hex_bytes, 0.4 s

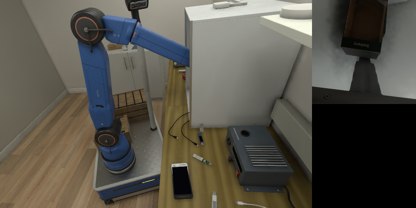R 382 415 571, 77 39 -51, 57 -4 82, 0. Camera 1259, -7 58 81, 99 12 0

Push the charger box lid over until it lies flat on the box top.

868807838800800800FFE
